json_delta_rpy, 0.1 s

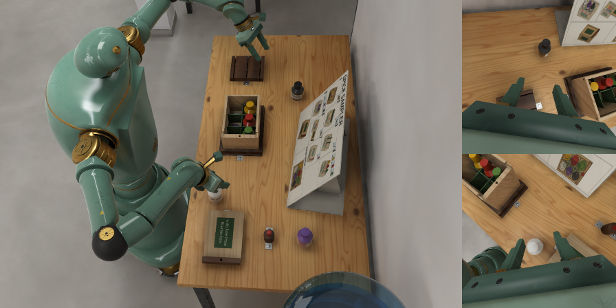R 429 -202 993, 33 40 -85, 78 -63 1, 58. L 547 359 1022, 49 -24 -84, -42 -91 1, 58. Base. Camera 633 -940 2264, -11 55 -83, 99 8 -8

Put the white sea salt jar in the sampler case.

{"right": {"position": {"x": -5.8, "y": -2.2, "z": -4.4}, "rotation": {"roll": -0.2, "pitch": 0.1, "yaw": 3.8}}}
